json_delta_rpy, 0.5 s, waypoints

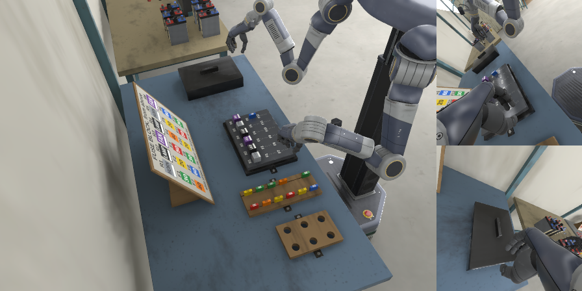R 383 -450 167, 0 1 -100, 83 -56 0, 30, tips 15 25 124, 21 69 125, 4 69 125, -12 70 122, -28 72 109. L 377 121 99, 1 -1 -100, -3 100 -1, 17, tips 15 -31 124, 24 -63 126, 6 -63 126, -10 -40 66, -21 -39 60. Base. Camera 785 795 993, -13 -65 -75, -95 29 -8

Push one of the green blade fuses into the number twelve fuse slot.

{"right": {"position": {"x": 0.1, "y": 0.5, "z": 0.7}, "rotation": {"roll": -0.1, "pitch": 0.0, "yaw": 0.0}, "grip": 0.32, "thumb": {"thumb_x": 0.1, "thumb_y": -0.3, "thumb_z": 0.0}, "index": {"index_x": -0.1, "index_y": 0.1, "index_z": 0.3}, "middle": {"middle_x": 0.0, "middle_y": 0.4, "middle_z": 0.1}, "ring": {"ring_x": 0.0, "ring_y": 0.0, "ring_z": 0.1}, "little": {"little_x": 0.1, "little_y": -0.1, "little_z": 0.0}}, "left": {"position": {"x": -17.4, "y": 79.2, "z": -27.4}, "rotation": {"roll": 0.1, "pitch": 0.6, "yaw": -1.1}, "grip": 0.18, "thumb": {"thumb_x": 0.1, "thumb_y": 0.2, "thumb_z": 0.0}, "index": {"index_x": 0.0, "index_y": -0.1, "index_z": 0.0}, "middle": {"middle_x": 0.1, "middle_y": 0.3, "middle_z": -0.8}, "ring": {"ring_x": 0.0, "ring_y": 0.0, "ring_z": -0.8}, "little": {"little_x": 0.4, "little_y": -0.1, "little_z": -0.5}}, "base": {"forward": 0.1, "left": 0.4, "turn_left": 0.0}}
